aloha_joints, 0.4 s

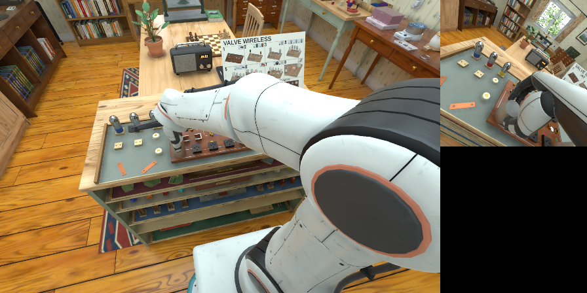R joints -25 -6 129 -43 29 46, 531 182 105, 2 2 -100, 100 0 2, 43, tips 22 33 177, 34 98 178, 9 97 177, -14 61 80, -31 59 72. Torso joints 461. Base. Camera 15 140 672, 62 -14 -77, -23 -97 0
[-0.433, -0.100, 2.256, -0.742, 0.505, 0.805, 0.31, 0.022, 0.033, 0.177, 0.034, 0.098, 0.178, 0.009, 0.097, 0.177, -0.014, 0.061, 0.080, -0.031, 0.059, 0.072, 0.461, 0.000, 0.000, 0.000]

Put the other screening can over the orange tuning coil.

[-0.435, -0.105, 2.250, -0.737, 0.519, 0.792, 0.20, 0.022, 0.061, 0.169, 0.032, 0.086, 0.175, 0.009, 0.087, 0.174, -0.014, 0.061, 0.079, -0.030, 0.059, 0.073, 0.462, 0.000, 0.000, 0.000]
